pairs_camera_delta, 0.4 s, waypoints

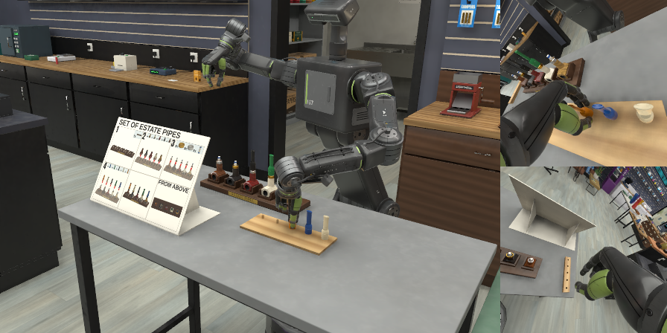R -134 -316 1746, 0 94 34, -83 18 -53, 6, tips 15 32 124, 15 62 125, 7 44 74, -10 40 66, -21 39 59. L 127 163 1368, -1 94 33, -11 33 -94, 21, tips 15 -29 124, 24 -65 125, 7 -65 125, -10 -41 66, -21 -39 60. Base. Camera 642, 1 -94 -34

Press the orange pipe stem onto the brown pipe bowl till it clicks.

R: position x=+0 y=+0 z=+0 rotation rx=-0.1 ry=-0.4 rz=-0.2 grip=-1 thumb thumb_x=+0 thumb_y=+0 thumb_z=+0 index index_x=+0 index_y=+0 index_z=+0 middle middle_x=+0 middle_y=+0 middle_z=+0 ring ring_x=+0 ring_y=+0 ring_z=+0 little little_x=+0 little_y=+0 little_z=+0 | L: position x=+0 y=-1 z=+1 rotation rx=+0.5 ry=-0.3 rz=-0.5 grip=-4 thumb thumb_x=+0 thumb_y=+0 thumb_z=+0 index index_x=+0 index_y=+5 index_z=+0 middle middle_x=+0 middle_y=+2 middle_z=+1 ring ring_x=+0 ring_y=+0 ring_z=+0 little little_x=+1 little_y=+0 little_z=-1 | base forward=+0 left=+0 turn_left=+0.0
